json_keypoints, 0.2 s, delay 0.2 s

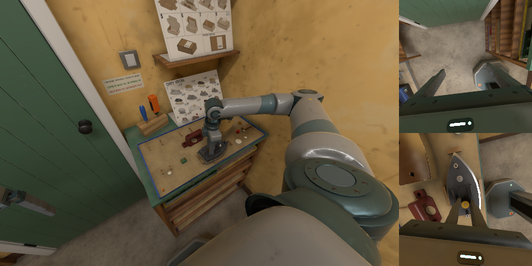R 457 -344 60, 0 0 -100, -93 36 0, 28. L 496 344 142, 0 0 -100, 0 -100 0, 128. Base. Head -34 44. Camera 122 -46 621, 59 -40 -70, -56 -83 0
{"right": {"points": [457.1, -344.2, 180.3, 479.3, -353.1, 60.2, 434.2, -335.7, 60.3]}, "left": {"points": [496.4, 344.4, 262.3, 496.1, 270.4, 142.3, 496.0, 418.4, 142.2]}, "base": [0.0, 0.0, 0.000], "head": [-0.597, 0.774]}

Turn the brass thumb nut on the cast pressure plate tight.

{"right": {"points": [461.4, -343.9, 180.0, 479.8, -327.8, 60.1, 442.9, -359.0, 60.0]}, "left": {"points": [496.3, 344.7, 262.4, 496.2, 270.6, 142.4, 496.1, 418.6, 142.3]}, "base": [-0.1, 0.0, 0.000]}
